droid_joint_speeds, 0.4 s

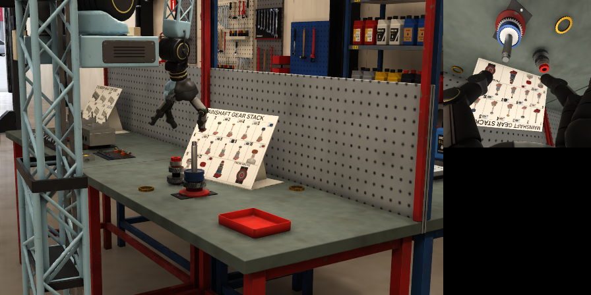R joints -34 46 9 137 15 -24 -105, 433 339 256, 26 23 -94, -64 77 1, 87, tips 0 -56 176, 30 124 157, 0 54 178, -30 124 157. Torso joints 872. Camera -356 -1657 544, 41 89 -17, 91 -42 1

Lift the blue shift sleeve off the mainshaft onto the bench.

[0.12, 0.39, 0.00, -0.15, -0.15, -0.22, -0.02, 0.43, 0.000, 0.000, 0.000, 0.000, 0.000, 0.000, 0.000, 0.000, 0.000, 0.000, 0.000, 0.000, -0.002]
